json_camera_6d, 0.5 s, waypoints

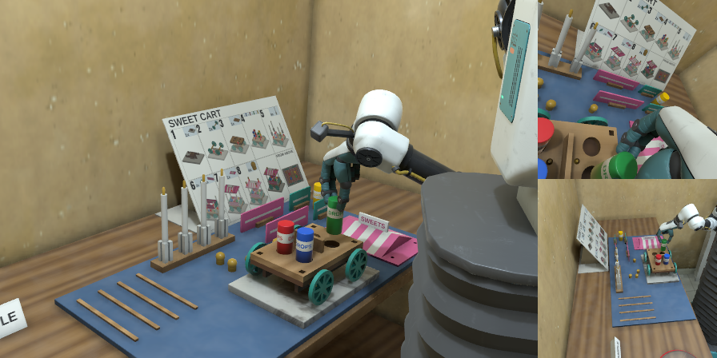R 132 42 1139, -4 94 34, -32 -34 88, 25, tips 15 25 124, 24 65 126, 6 66 125, -10 42 56, -22 42 51. Base. Camera 617, 3 -94 -34
{"arm": {"position": [0.132, 0.042, 1.139], "rotation": [-0.945, 0.078, -0.317, -0.325, -0.337, 0.884], "gripper": 0.025, "thumb": [0.015, 0.025, 0.124], "index": [0.024, 0.065, 0.126], "middle": [0.006, 0.066, 0.125], "ring": [-0.010, 0.042, 0.056], "little": [-0.022, 0.042, 0.051]}, "base": [0.000, 0.000, 0.000]}

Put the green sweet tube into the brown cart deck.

{"arm": {"position": [0.130, 0.044, 1.138], "rotation": [-0.945, 0.079, -0.318, -0.325, -0.337, 0.884], "gripper": 0.010, "thumb": [0.016, 0.039, 0.121], "index": [0.023, 0.057, 0.124], "middle": [0.006, 0.060, 0.123], "ring": [-0.011, 0.042, 0.057], "little": [-0.022, 0.042, 0.051]}, "base": [0.000, 0.000, 0.000]}
